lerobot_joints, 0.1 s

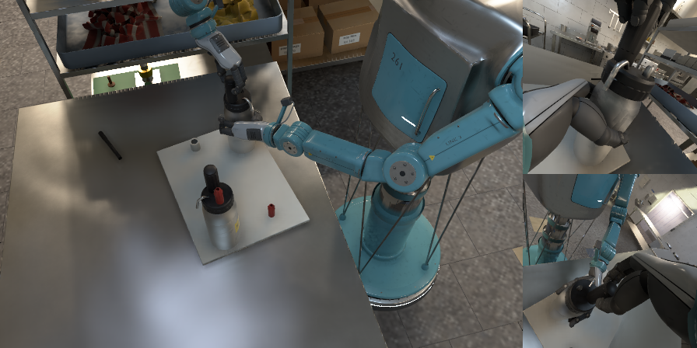R joints 98 55 -99 86 129 -76 -81, 451 -258 1094, 1 0 -100, -27 96 0, 31, tips 16 23 125, 24 70 126, 7 70 126. L joints 38 -12 -67 57 28 -13 74, 430 -276 941, -17 -89 -43, -98 19 0, 71, tips 16 -8 125, 21 -99 126, 4 -89 126. Torso joints 404. Base. Camera 758 554 1888, -25 -53 -81, -89 46 -3
{"right_j1.pos": 97.6, "right_j2.pos": 54.8, "right_j3.pos": -98.9, "right_j4.pos": 85.6, "right_j5.pos": 129.3, "right_j6.pos": -76.5, "right_j7.pos": -81.3, "right_grip.pos": 33, "right_thumb_x.pos": 15.5, "right_thumb_y.pos": 23.3, "right_thumb_z.pos": 124.7, "right_index_x.pos": 23.6, "right_index_y.pos": 69.6, "right_index_z.pos": 125.8, "right_middle_x.pos": 6.9, "right_middle_y.pos": 69.7, "right_middle_z.pos": 125.6, "left_j1.pos": 38.1, "left_j2.pos": -11.6, "left_j3.pos": -66.9, "left_j4.pos": 57.1, "left_j5.pos": 27.7, "left_j6.pos": -13.2, "left_j7.pos": 73.6, "left_grip.pos": 74, "left_thumb_x.pos": 15.7, "left_thumb_y.pos": -7.7, "left_thumb_z.pos": 124.5, "left_index_x.pos": 21.3, "left_index_y.pos": -98.8, "left_index_z.pos": 125.9, "left_middle_x.pos": 4.2, "left_middle_y.pos": -89.4, "left_middle_z.pos": 126.4, "t1.pos": 404.0, "forward.pos": 0.0, "left.pos": 0.0, "turn_left.pos": 0.0}

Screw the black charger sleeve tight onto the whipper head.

{"right_j1.pos": 97.1, "right_j2.pos": 45.2, "right_j3.pos": -99.1, "right_j4.pos": 74.8, "right_j5.pos": 129.8, "right_j6.pos": -92.7, "right_j7.pos": -103.2, "right_grip.pos": 33, "right_thumb_x.pos": 15.4, "right_thumb_y.pos": 23.4, "right_thumb_z.pos": 124.7, "right_index_x.pos": 23.6, "right_index_y.pos": 69.5, "right_index_z.pos": 125.8, "right_middle_x.pos": 6.8, "right_middle_y.pos": 69.3, "right_middle_z.pos": 125.6, "left_j1.pos": 38.3, "left_j2.pos": -11.7, "left_j3.pos": -67.2, "left_j4.pos": 56.3, "left_j5.pos": 28.0, "left_j6.pos": -13.0, "left_j7.pos": 73.5, "left_grip.pos": 59, "left_thumb_x.pos": 16.2, "left_thumb_y.pos": -37.9, "left_thumb_z.pos": 120.5, "left_index_x.pos": 21.2, "left_index_y.pos": -89.9, "left_index_z.pos": 128.1, "left_middle_x.pos": 3.4, "left_middle_y.pos": -75.5, "left_middle_z.pos": 124.5, "t1.pos": 405.3, "forward.pos": 0.0, "left.pos": -0.2, "turn_left.pos": 0.0}
